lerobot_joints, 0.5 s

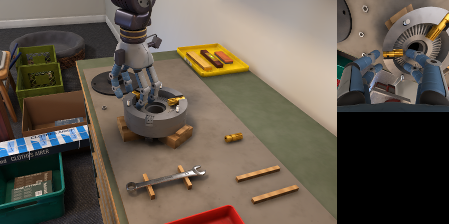R joints -28 22 103 0 55 88, 778 251 94, -1 0 -100, 50 -86 -1, 56, tips 18 -36 147, 18 36 147, -18 34 147, -18 -34 147. Torso joints 293. Base. Camera 617 -377 483, 31 77 -56, 94 -35 4
{"j1.pos": -28.3, "j2.pos": 22.5, "j3.pos": 103.0, "j4.pos": 0.4, "j5.pos": 54.8, "j6.pos": 87.8, "grip.pos": 44, "thumb_x.pos": 18.4, "thumb_y.pos": -35.7, "thumb_z.pos": 146.8, "index_x.pos": 18.4, "index_y.pos": 36.4, "index_z.pos": 146.6, "middle_x.pos": -18.4, "middle_y.pos": 34.0, "middle_z.pos": 146.8, "ring_x.pos": -18.4, "ring_y.pos": -34.0, "ring_z.pos": 146.8, "t1.pos": 293.1, "forward.pos": 0.0, "left.pos": 0.0, "turn_left.pos": 0.0}

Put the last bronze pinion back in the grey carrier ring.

{"j1.pos": -26.8, "j2.pos": 19.9, "j3.pos": 97.3, "j4.pos": 0.4, "j5.pos": 63.0, "j6.pos": 83.0, "grip.pos": 44, "thumb_x.pos": 18.4, "thumb_y.pos": -35.5, "thumb_z.pos": 146.2, "index_x.pos": 18.4, "index_y.pos": 35.6, "index_z.pos": 146.5, "middle_x.pos": -18.4, "middle_y.pos": 34.8, "middle_z.pos": 146.9, "ring_x.pos": -18.4, "ring_y.pos": -34.7, "ring_z.pos": 146.9, "t1.pos": 293.1, "forward.pos": 0.0, "left.pos": 0.0, "turn_left.pos": 0.0}
